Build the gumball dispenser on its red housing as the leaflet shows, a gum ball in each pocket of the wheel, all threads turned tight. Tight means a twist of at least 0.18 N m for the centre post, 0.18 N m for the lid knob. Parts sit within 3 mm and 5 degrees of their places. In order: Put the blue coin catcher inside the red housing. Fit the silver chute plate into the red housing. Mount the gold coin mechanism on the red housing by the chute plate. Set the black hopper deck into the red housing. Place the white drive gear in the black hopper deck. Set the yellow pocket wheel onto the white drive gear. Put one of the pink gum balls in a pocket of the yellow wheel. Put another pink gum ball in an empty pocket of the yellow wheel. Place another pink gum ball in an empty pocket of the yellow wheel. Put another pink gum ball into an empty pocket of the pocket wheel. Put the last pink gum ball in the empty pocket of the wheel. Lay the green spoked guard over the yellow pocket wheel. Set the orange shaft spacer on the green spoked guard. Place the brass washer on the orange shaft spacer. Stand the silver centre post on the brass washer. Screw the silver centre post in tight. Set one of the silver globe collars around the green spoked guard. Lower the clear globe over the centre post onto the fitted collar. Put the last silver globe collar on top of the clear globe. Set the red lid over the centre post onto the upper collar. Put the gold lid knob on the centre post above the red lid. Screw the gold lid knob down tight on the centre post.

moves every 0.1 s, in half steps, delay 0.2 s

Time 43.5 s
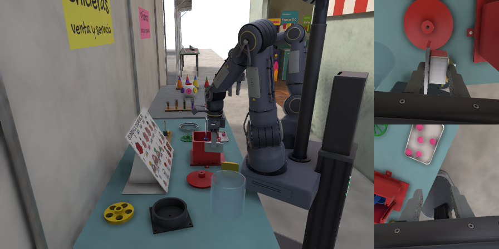C520 R565589615500600500588500547044e630509577 L528618509499600500526500596034e553506459

L523486537500538500500
L521488538501538498500e509496524
L521488538501538498500
L521488543500538500500
L518490543500538500500
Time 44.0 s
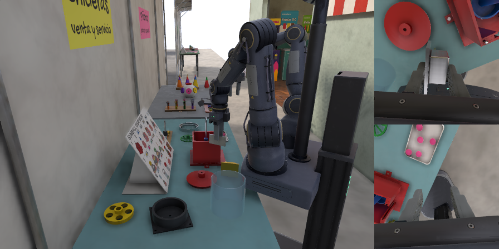C520 R565589615500600500588500547044e630508577 L534614520500600500558500581034e555505464

L517492545500538500500
L517492545500538500500
L514492548502538501500
L513494550502538501500
L512498551500538500500
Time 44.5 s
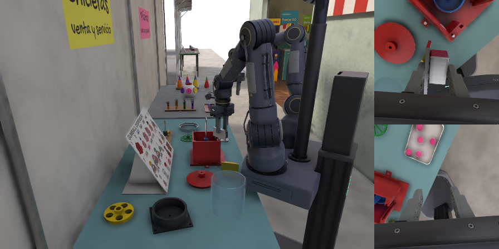C520 R565589615500600500588500547044e630508577 L538611532499600500583501556034e556505473

L510500554500538500500
L508502556501538498500
L506506559501538498500
L502514558500536500500
L500522557502536501500
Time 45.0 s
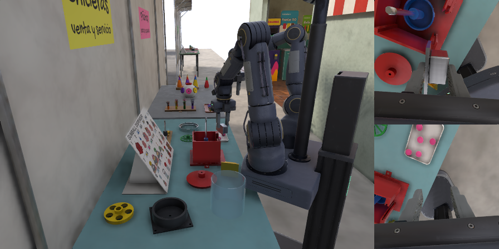C520 R565589615500600500588500547044e630508577 L540611547500600500597500524034e556506486

L499530544502532501500
L499536529500526500500
L499536512500514500500
L499530502
L500516497
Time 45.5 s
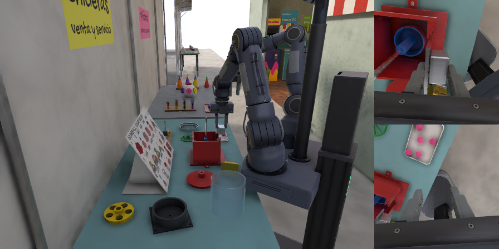C520 R565589615500600500588500547044e630508577 L540619557500600500600500499034e553511499

L501506498
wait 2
L500502500
L499504504500502500500
L499506504
L500506503
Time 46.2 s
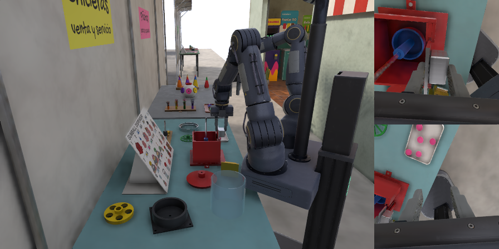C520 R565589615500600500588500547044e630508577 L540621557500600500600500499034e553511500

L501506498
L501508498
hold
hold
hold
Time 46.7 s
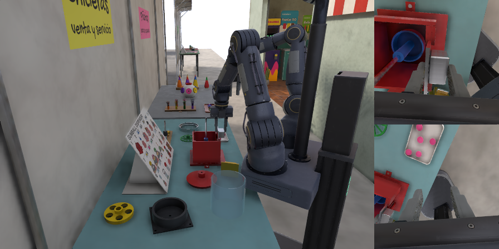C520 R565589615500600500588500547044e630508577 L540623558500600500600500498034e553512502

L501516498
L501534498
L501552498
L500562500e499522542
L501572498
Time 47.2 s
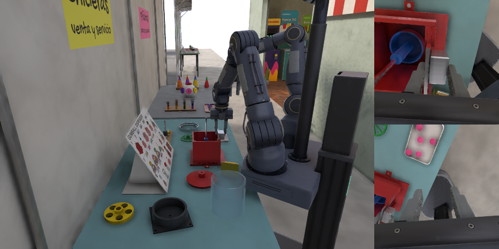C520 R565589615500600500588500547044e630508577 L540627558500600500600500498034e552514506

L501574498
L501570498
L501562498
L501550498
L501532498
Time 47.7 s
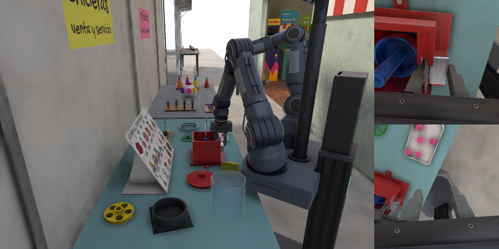C520 R565589615500600500588500547044e630508577 L540646558500600500600500498034e550522518

L501516498
hold
hold
L501500498500500500500
hold
hold
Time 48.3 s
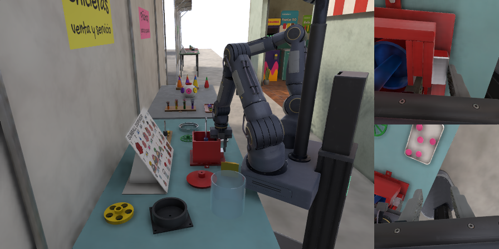C520 R565589615500600500588500547044e630508577 L540651558499600501600501498034e549524521

hold
L500502500500500500510
L500502500500500500507
hold
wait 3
L501500498
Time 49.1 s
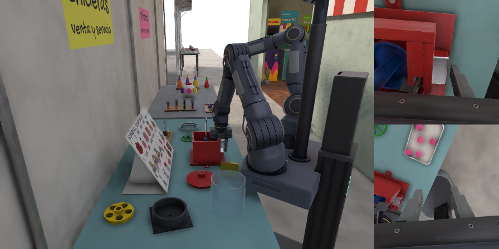C520 R565589615500600500588500547044e630508577 L540651558500600501600501498041e549524521

L501490498
L501476498498500499500
L501454496
L501438498
L501422498
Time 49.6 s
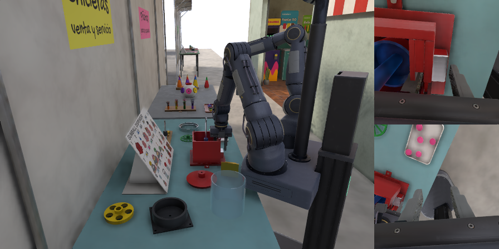C520 R565589615500600500588500547044e630508577 L540647558500600500600500498041e550521517

L500414500
L500420497
L499434494
L491448478500498500500
L479460457
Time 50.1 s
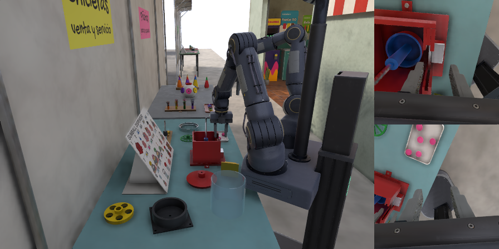C520 R565589615500600500588500547044e630508577 L540626558500600500600500498041e552512502

L466474432500496500500
L456486415500494500500
L451500404499494502500
L451512404497494500500
L459522417498496499500e489496457
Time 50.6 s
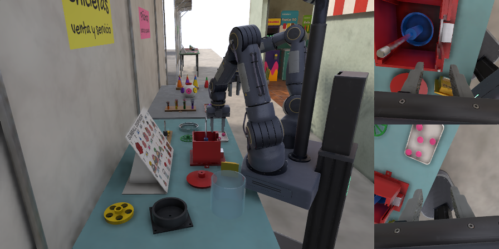C520 R565589615500600500588500547044e630508577 L532618543500600501600500502041e549507485

L466532432500496500500e489498477
L479534457
L489530477
L497520490
hold
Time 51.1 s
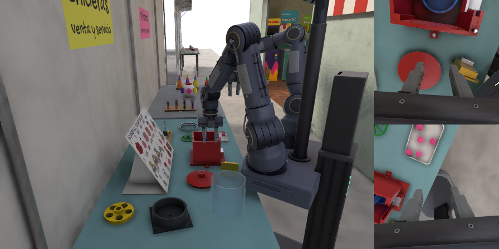C520 R565589615500600500588500547044e630508577 L523625525500600500600500505041e545507480

hold
L502502501
hold
B500498505
B501493516
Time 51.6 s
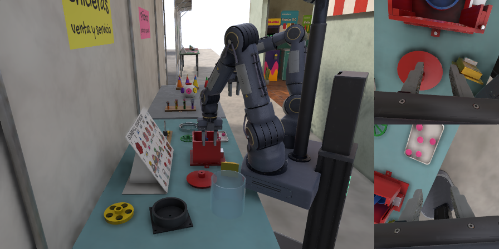C520 R565589615500600500588500547044e630508577 L523626525500600500600500505041e545508481

B502487529
B503481541
B504476553
B505472562
B506469571
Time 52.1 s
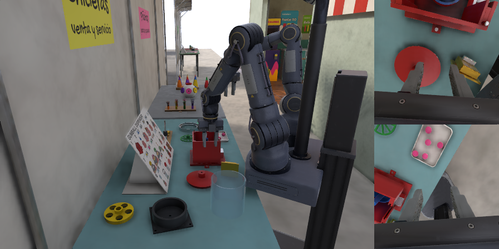C520 R555589615500600500582500557044e624508585 L524626521500600500599500517041e551508480

B507467575
B507466576
B507466577
B506467577
B506469571
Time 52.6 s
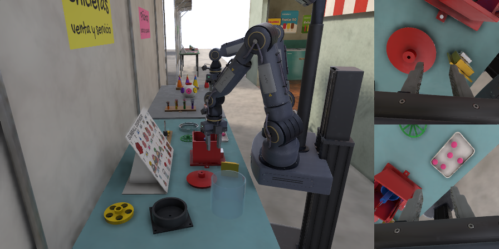C520 R532589613500600500563500577044e607508603 L528626513500600500590500543041e565508481

B505472564
B504476554
B503480545
B503485533
B502491520
